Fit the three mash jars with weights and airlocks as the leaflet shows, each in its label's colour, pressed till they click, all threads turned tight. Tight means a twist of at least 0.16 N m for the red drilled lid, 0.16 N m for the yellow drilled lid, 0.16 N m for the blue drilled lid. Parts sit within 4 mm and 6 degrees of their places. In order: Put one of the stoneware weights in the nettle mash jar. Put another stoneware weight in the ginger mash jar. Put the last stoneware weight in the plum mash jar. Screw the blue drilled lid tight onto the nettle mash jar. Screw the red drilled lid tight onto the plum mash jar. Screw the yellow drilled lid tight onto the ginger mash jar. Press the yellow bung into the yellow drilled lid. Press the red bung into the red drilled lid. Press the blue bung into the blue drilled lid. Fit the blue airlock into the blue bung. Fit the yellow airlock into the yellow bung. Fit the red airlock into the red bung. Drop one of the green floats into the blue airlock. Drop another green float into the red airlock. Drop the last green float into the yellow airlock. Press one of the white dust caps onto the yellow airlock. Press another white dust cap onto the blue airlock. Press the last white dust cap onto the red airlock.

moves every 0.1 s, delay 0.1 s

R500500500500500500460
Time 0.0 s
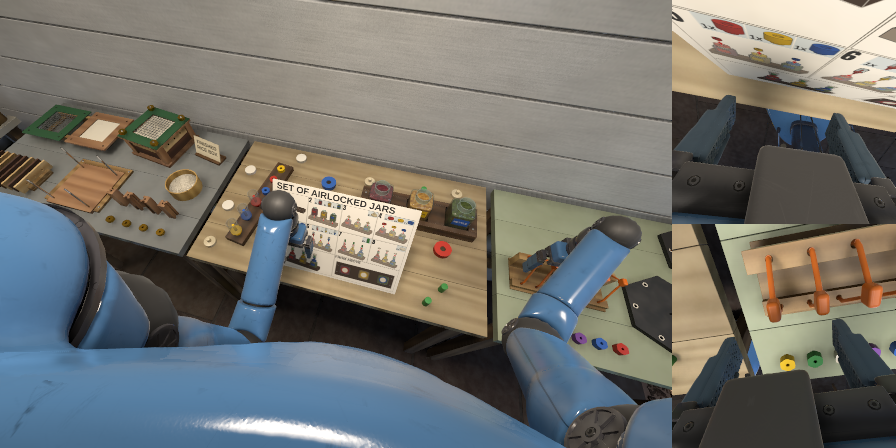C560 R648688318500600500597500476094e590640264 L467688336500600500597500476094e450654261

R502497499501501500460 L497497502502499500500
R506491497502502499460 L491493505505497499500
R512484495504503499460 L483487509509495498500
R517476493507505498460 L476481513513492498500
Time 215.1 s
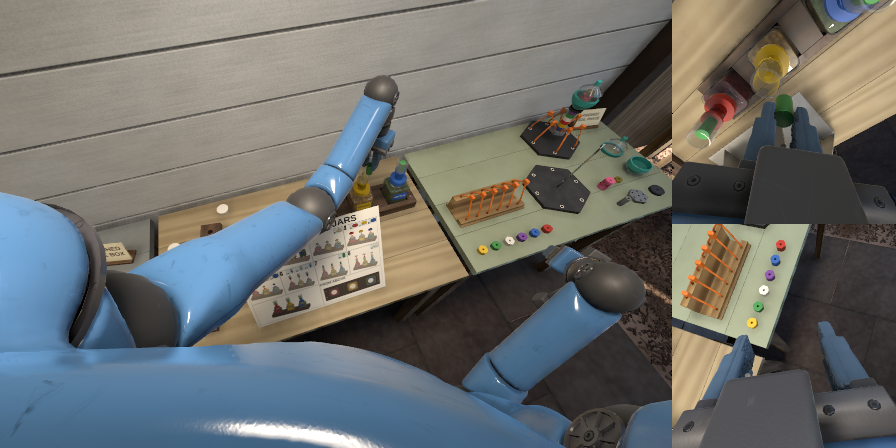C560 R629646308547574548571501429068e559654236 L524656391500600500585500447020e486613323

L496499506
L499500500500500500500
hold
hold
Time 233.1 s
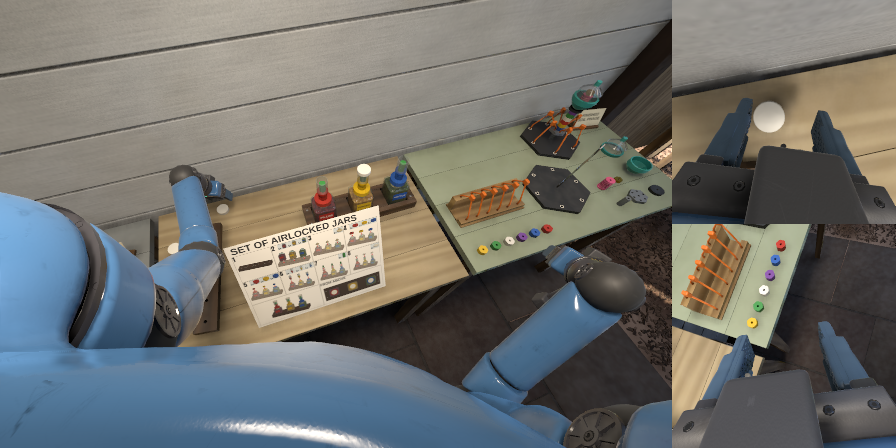C560 R629646308547574548571501429068e559654236 L392707397502591541600499496063e427637304

L494507495502497500500
hold
hold
hold
L500508500500501500500
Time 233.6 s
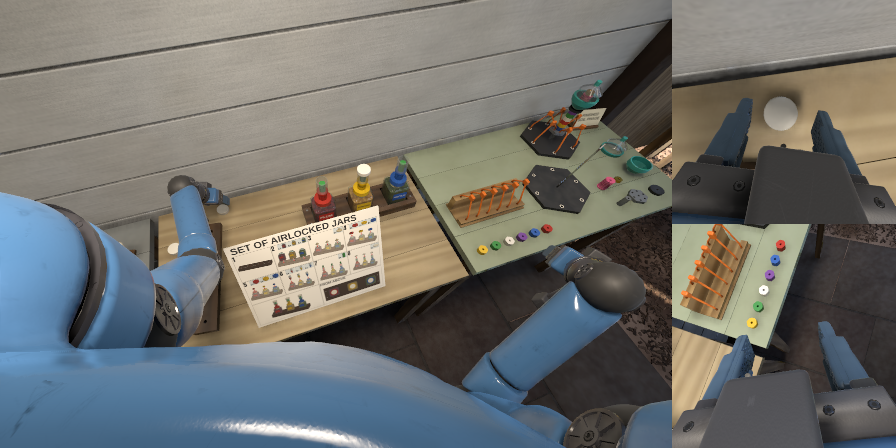C560 R629646308547574548571501429068e559654236 L390710395501590543600499500063e426639301

L500517501
L500520501
L501520501
L501516500
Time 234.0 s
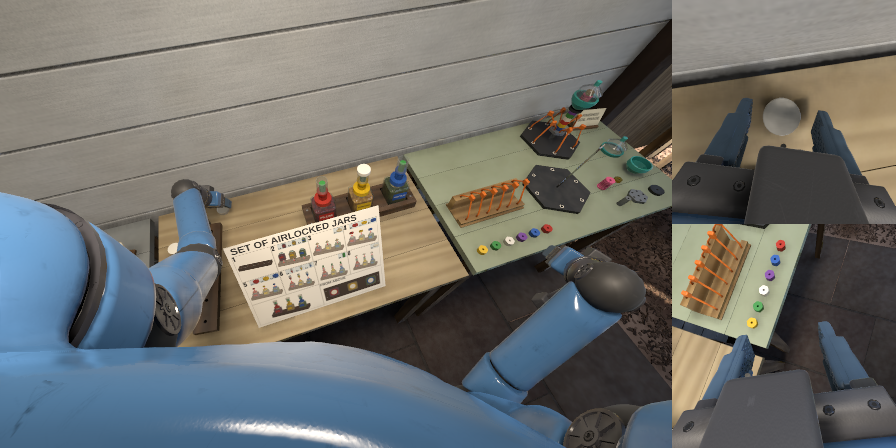C560 R629646308547574548571501429068e559654236 L390716396501590543600499499063e425637303

L500509500
L500504499
L500501499
hold
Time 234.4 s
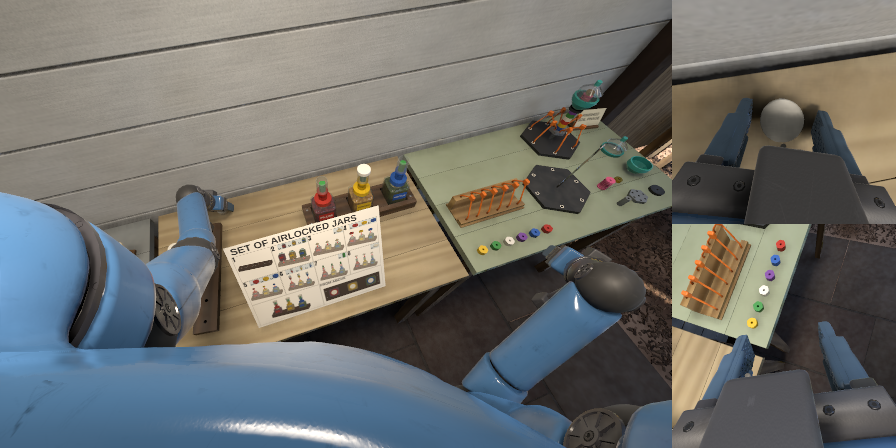C560 R629646308547574548571501429068e559654236 L390721396501590543600499499063e424635305

hold
L500500500500500501470
hold
hold
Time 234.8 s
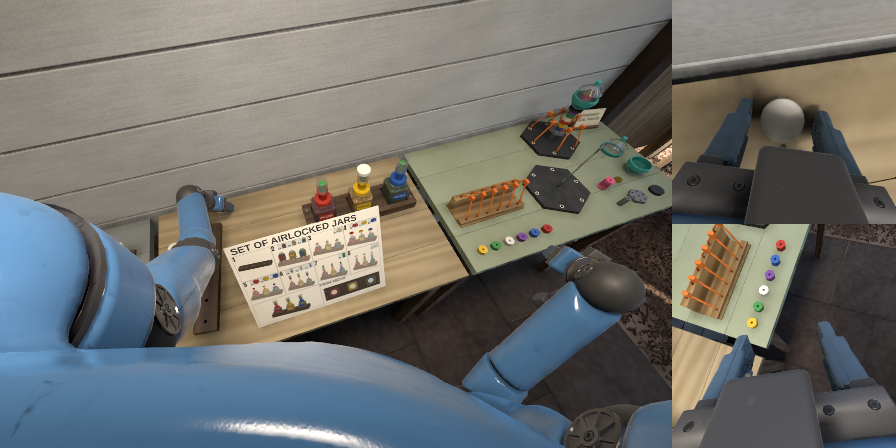C560 R629646308547574548571501429068e559654236 L390721396500590543600500499063e424635305

L500499500
hold
hold
L500499500
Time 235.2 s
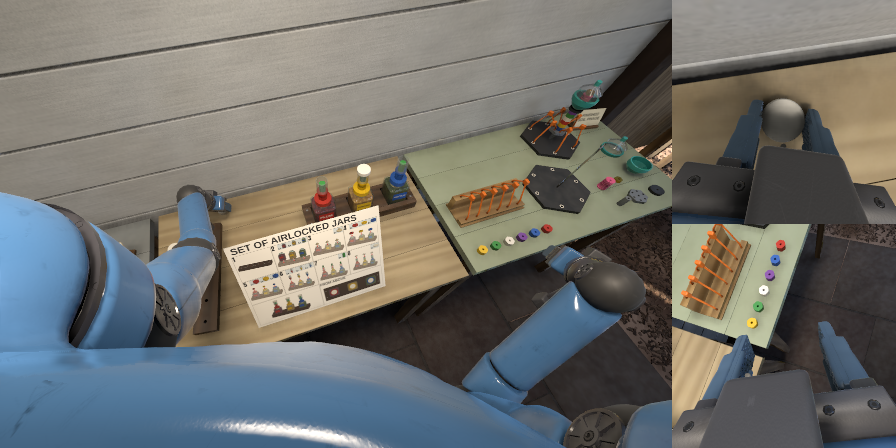C560 R629646308547574548571501429068e559654236 L390721396500590543600500499043e424636305

L500492500
L500484501500501500500
L504474505499504500500
L510465511497507500500
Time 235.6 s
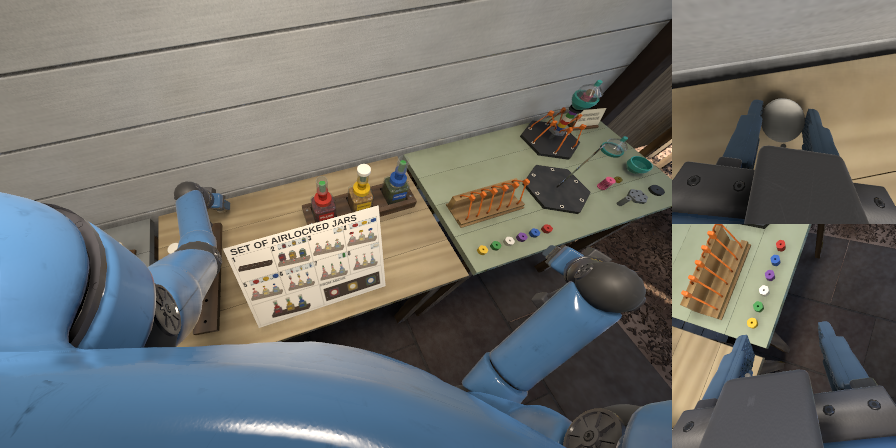C560 R629646308547574548571501429068e559654236 L390716396501590543600500497043e425637304

L522462516495510500500
L533463520494513500500
L543467518495512500500
L550472514498509500500
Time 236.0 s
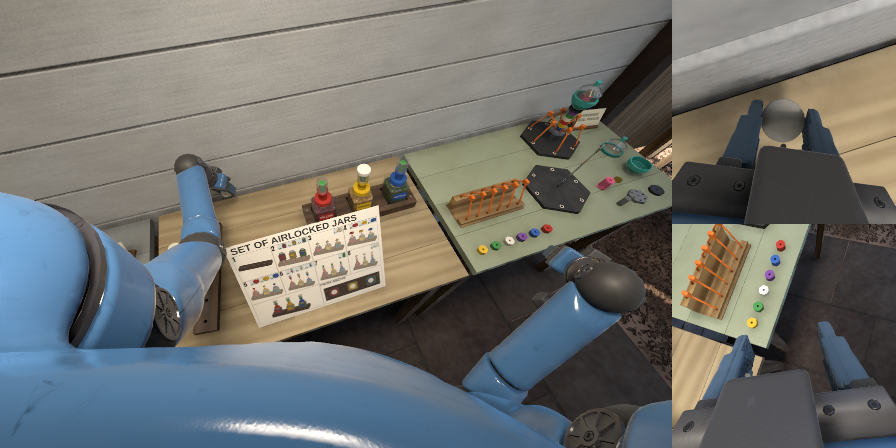C560 R629646308547574548571501429068e559654236 L402699404507593536598500481043e427635308

L554477509499507500500
L555478505500505500500
L555479504501503500500
L555482503501503499500
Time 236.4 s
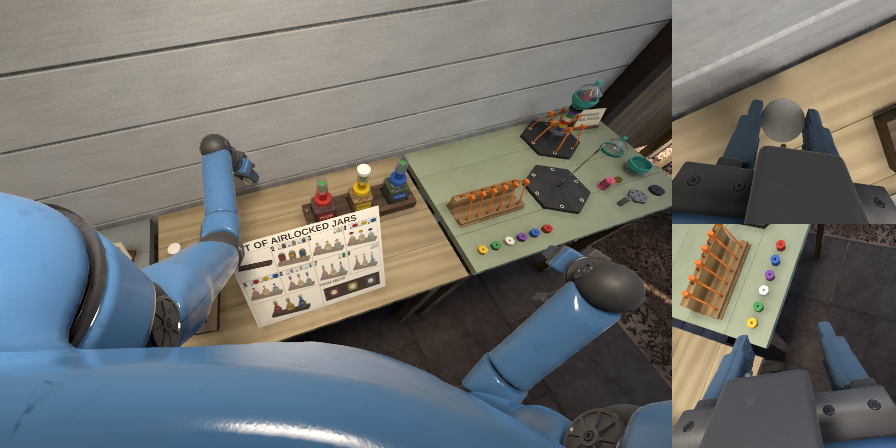C560 R629646308547574548571501429068e559654236 L426689407509593534596501472043e436636309

L556482503501503499500
L556483503501502499500
L556483504502502499500
L556483504502503499500
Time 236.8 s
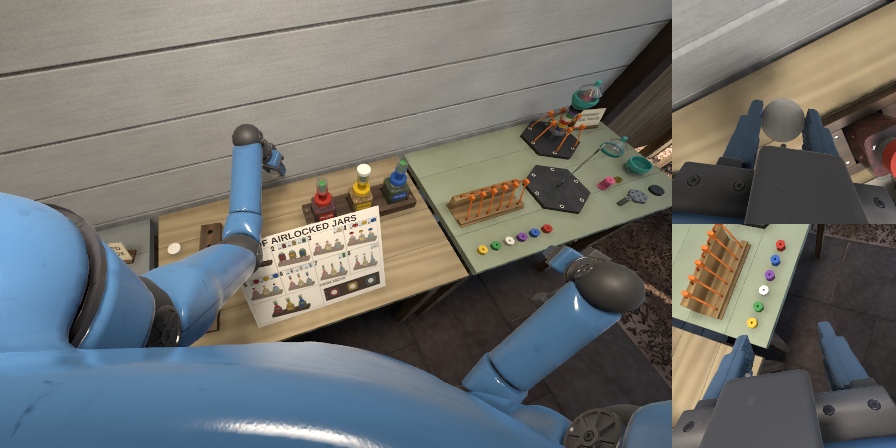C560 R629646308547574548571501429068e559654236 L451681409511593536595500469043e446638308

L556482504501503499500
L556482504501503500500
L557483504501504500500
L557484504501504499500
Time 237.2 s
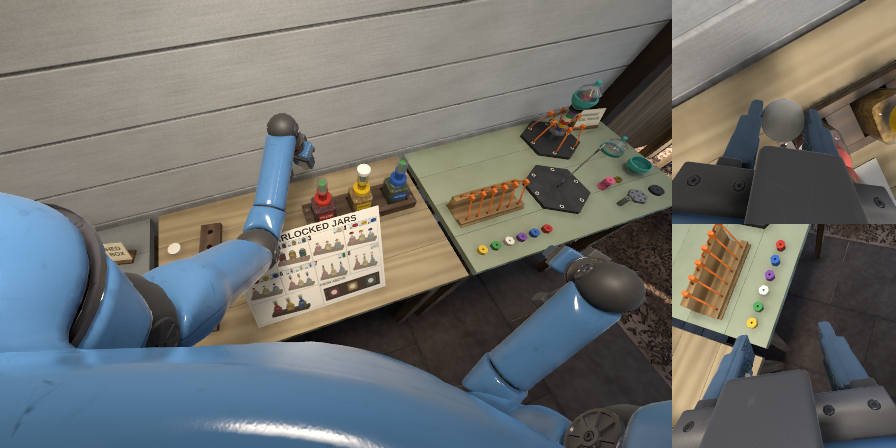C560 R629646308547574548571501429068e559654236 L476673410513592537593501464043e456636311

L557484504501504499500
L557485502501504499500
L557486500501504499500
L557486499501503500500
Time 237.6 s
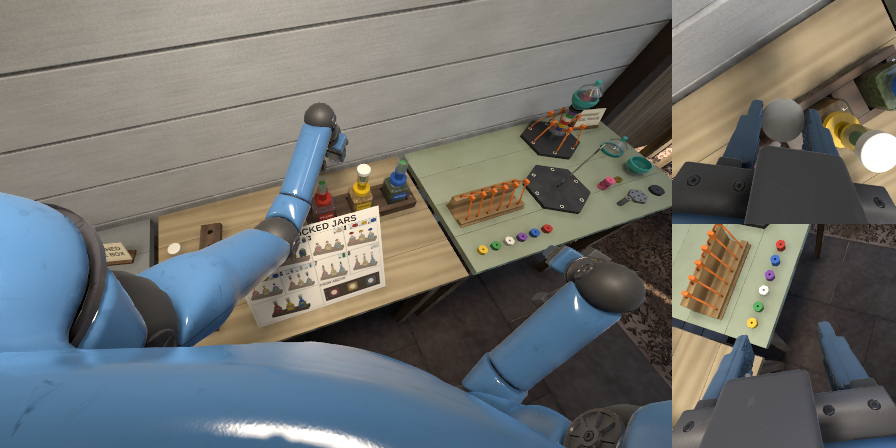C560 R629646308547574548571501429068e559654236 L505666411517591537591500458043e470629316

L558487498501503500500
L558488497501504499500
L558489496501504499500
L557490495502503499500
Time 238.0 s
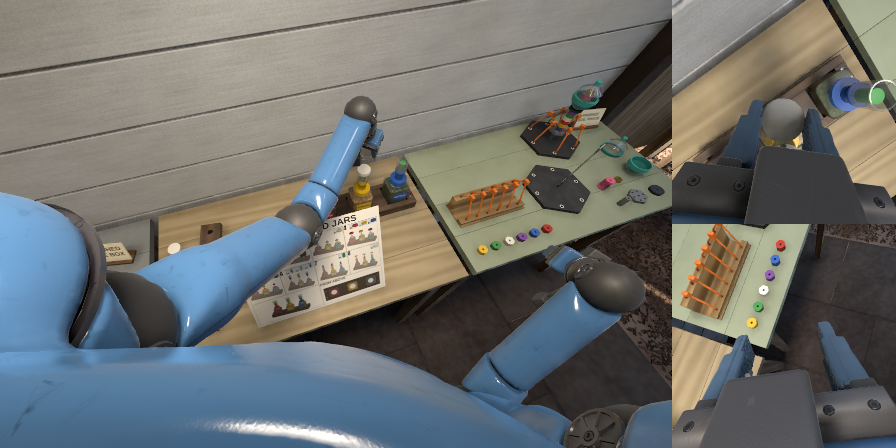C560 R629646308547574548571501429068e559654236 L528661411519591538589501454043e479623318

L552491495502503499500
L546492495501503499500
L535494496500502499500
L524496497500502499500
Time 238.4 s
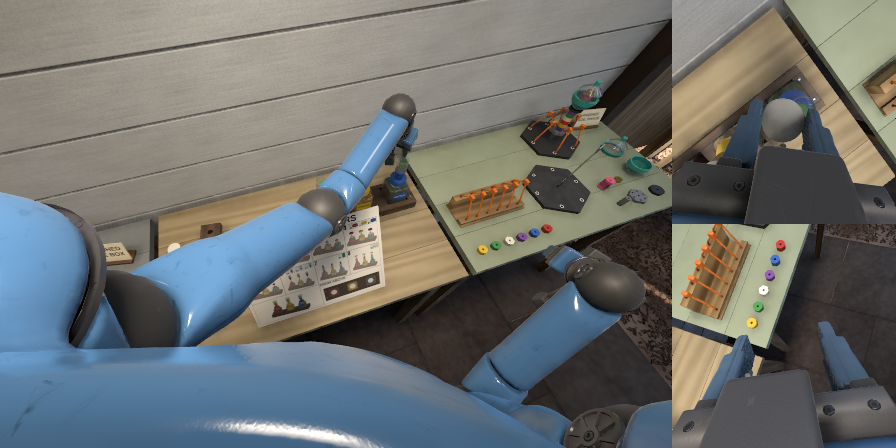C560 R629646308547574548571501429068e559654236 L550658408521590538587501450043e491613320

L512498499
hold
hold
hold
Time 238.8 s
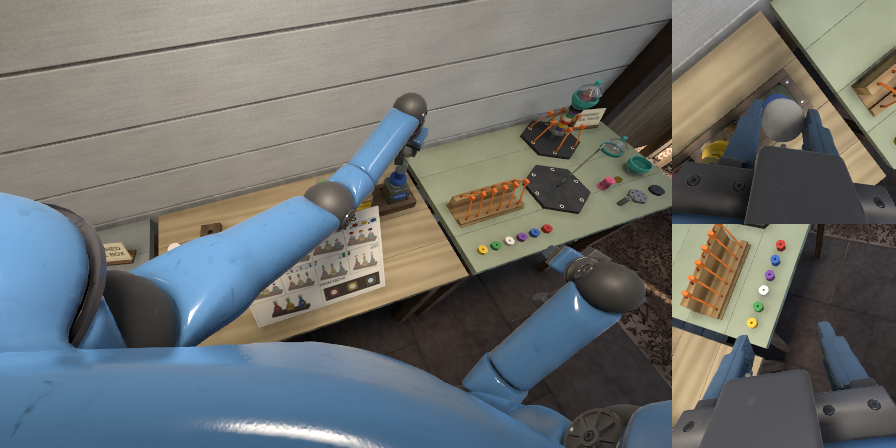C560 R629646308547574548571501429068e559654236 L555657408523590538586500449043e495608321

hold
L499507499
L499514499
L499516499
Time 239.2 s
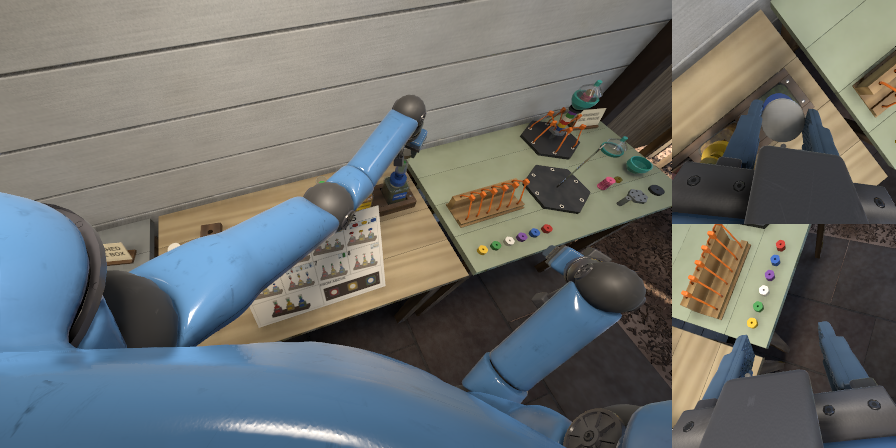C560 R629646308547574548571501429068e559654236 L555660408522590538586500449043e495609321

L500514500
L500512500
L500509499
L500510499
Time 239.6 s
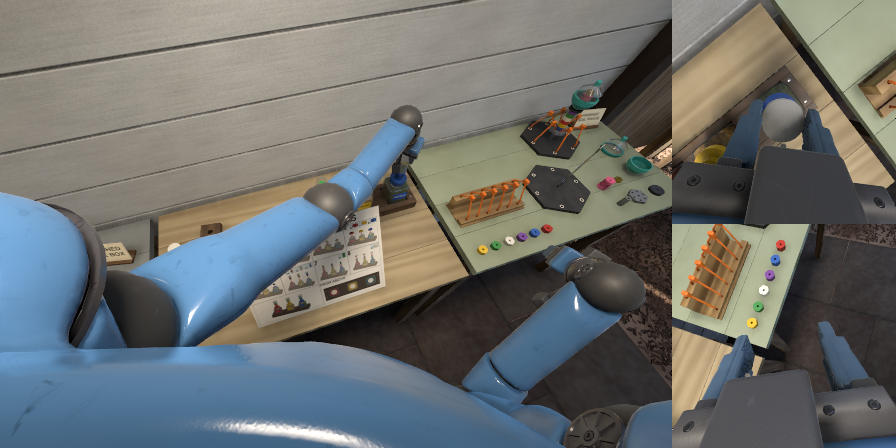C560 R629646308547574548571501429068e559654236 L555666408523590538586500449043e495609320

L499512500
L499515499
L498520499
L498521499
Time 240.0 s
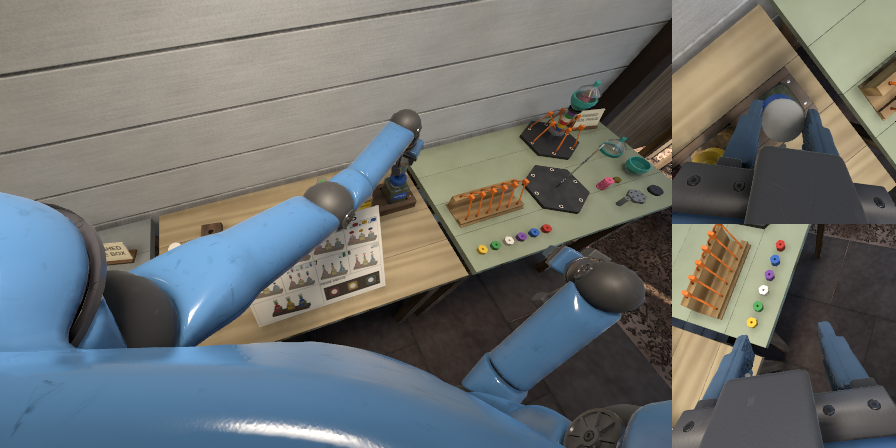C559 R629646309547574548571502429068e559654237 L555667409523589540586500449043e496609322

hold
L498521499497500502500
L498520499
L498514498
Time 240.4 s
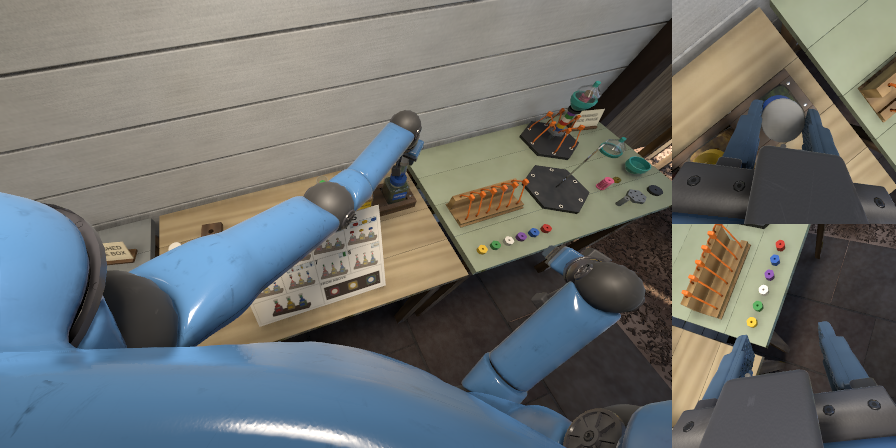C559 R629646309547574548571502429068e559654237 L556667410524588541586500449043e496609322

L498507499
L498502500
L498499499
hold
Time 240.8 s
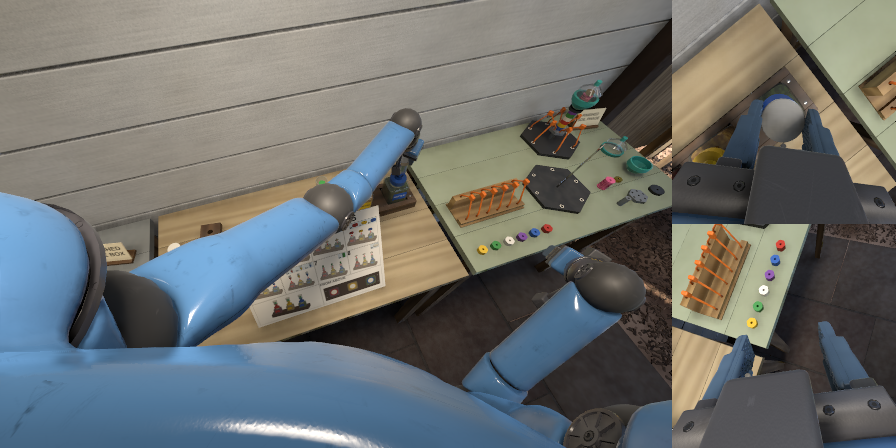C560 R629646308546574548571501429068e559654236 L555667408523589539586500449043e495609320

hold
hold
hold
L499499500500500501519
hold
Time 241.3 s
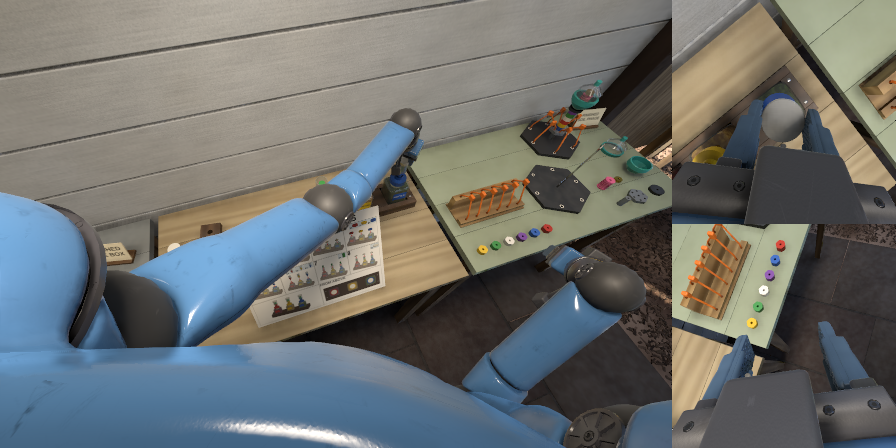C560 R629646308547574548571501429068e559654236 L555667408523589538586500449043e495610320

hold
hold
hold
hold
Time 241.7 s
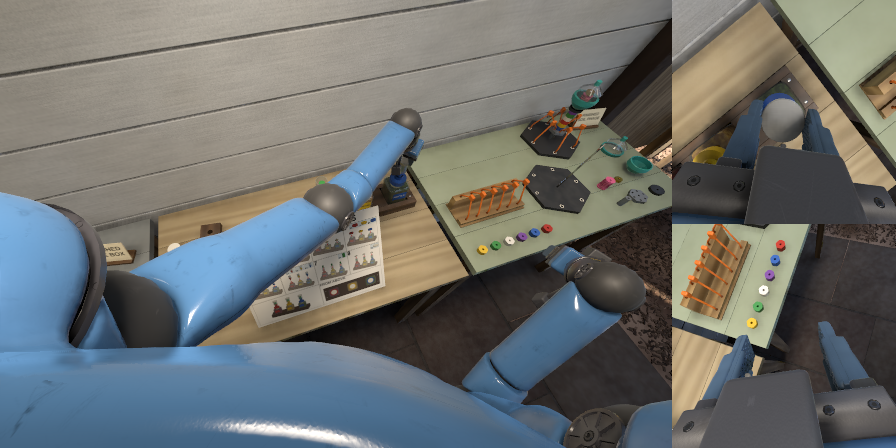C560 R629646308546574548571501429068e559654236 L555667408522590538586500449047e495609320

hold
hold
L501498499
L501492500
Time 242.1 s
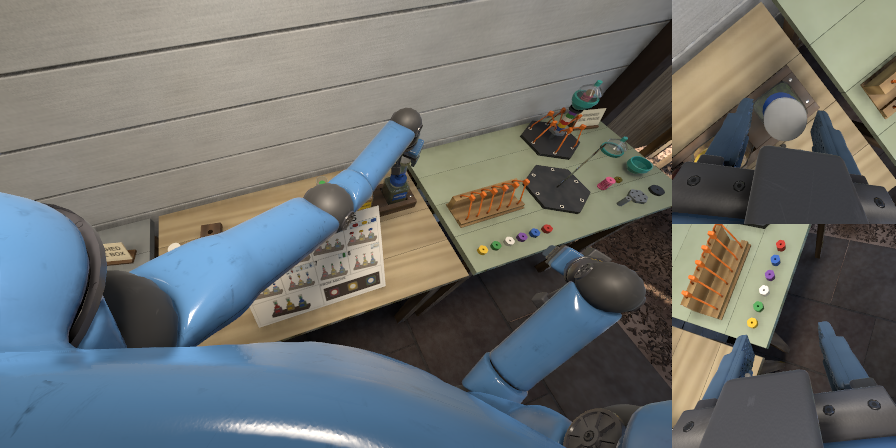C560 R629646308547574548571501429068e559654236 L555666408522590538586501449062e495609320

L497486499
L483485495500497500500
L466489490499495500500
L452493486499493500500
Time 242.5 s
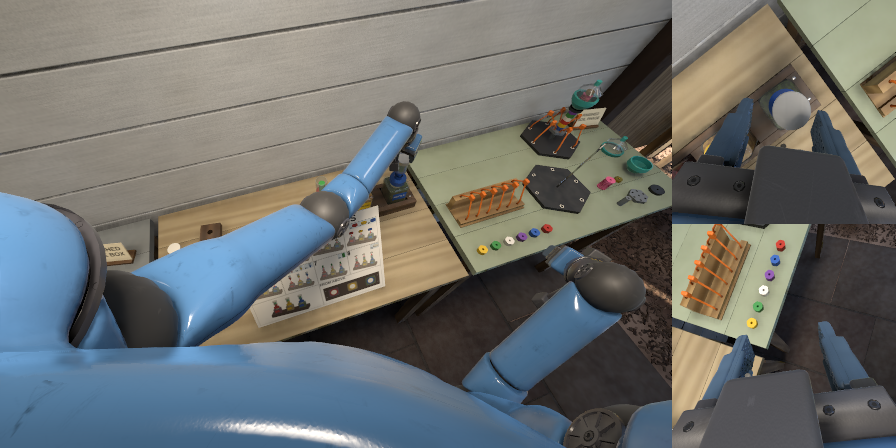C560 R629646308546574548571501429068e558654236 L549661406521590539587501452062e493613319

L443496484500492500500
L441499483500491500500
L441500483499491500500
L440501483499491500500
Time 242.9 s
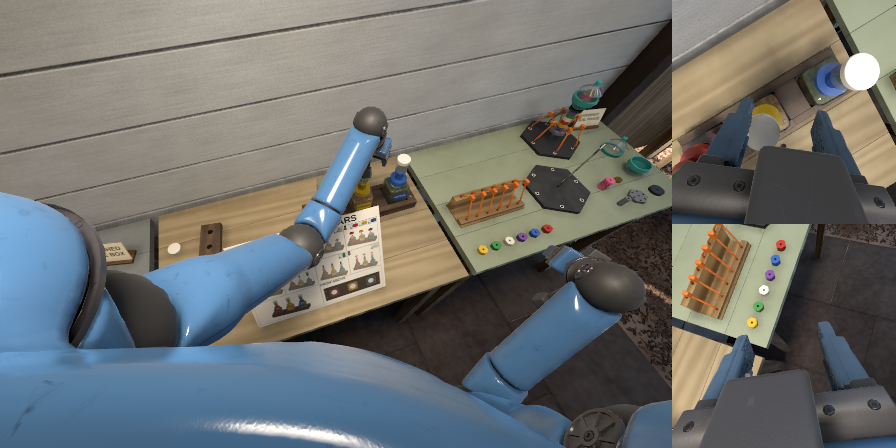C560 R629646308546574548571501429068e559654236 L525659399516590541593500463062e480630310

L440502483500491501500
L441503483500490501500
L441503484499490500500
L440504484499490500500
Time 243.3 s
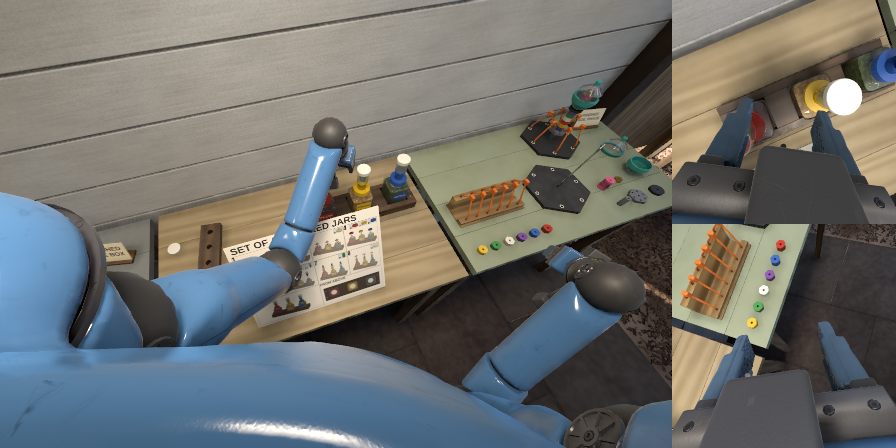C560 R629646308546574548571501429068e559654236 L496660391510590543598500478062e465642299

L440506483500490501500
L440508483500490501500
L441509483499490500500
L442511484499490500500
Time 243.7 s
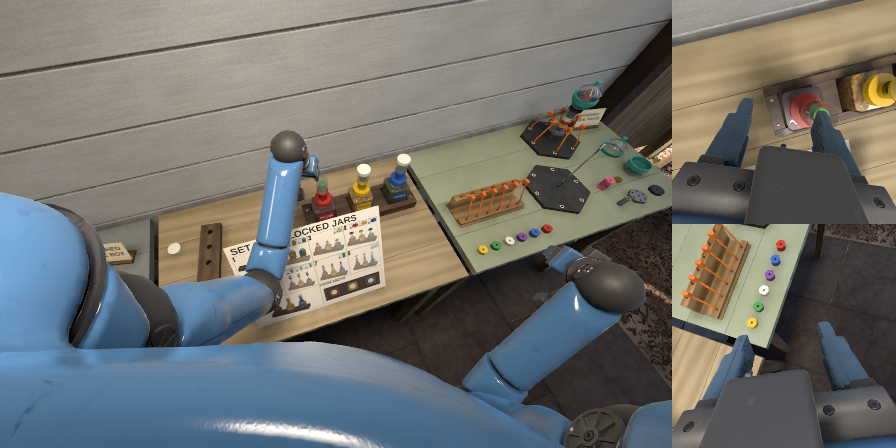C560 R629646308546574548571501429068e559654236 L473663385504590543600500491062e457647291

L442513484500490501500
L442514484500490501500
L443516484500489500500
L444518484500489500500
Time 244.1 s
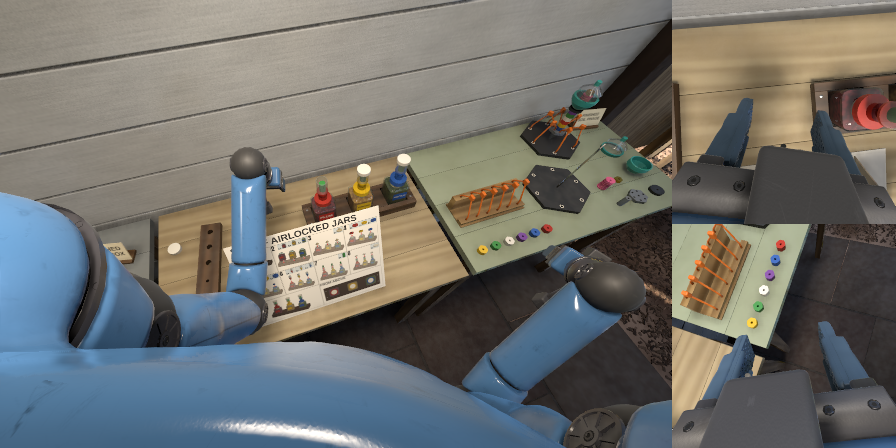C560 R629646308546574548571501429068e559654236 L447668378497590543600500506062e450650282

L444519484500489501500
L444520484500489501500
L445522485500489500500
L446523485500489500500
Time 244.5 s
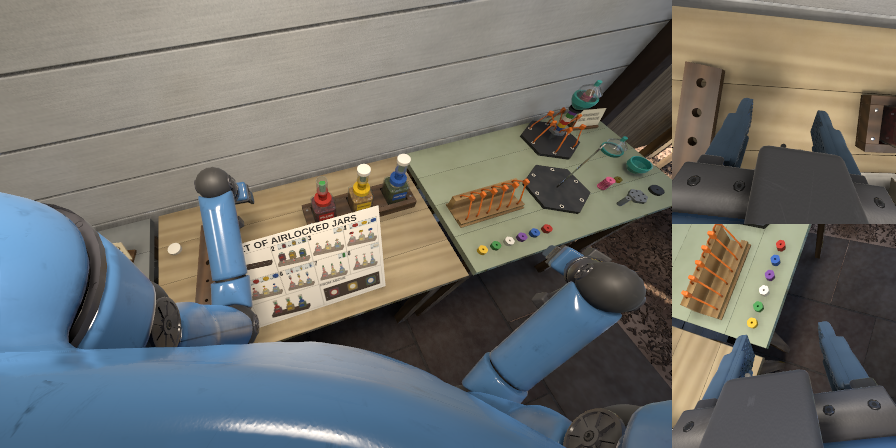C560 R629646308546574548571501429068e559654236 L422677371490590542597500523062e446652274

L446523485500489501500
L446524486500489501500
L446526486500489500500
L446526486500490501500
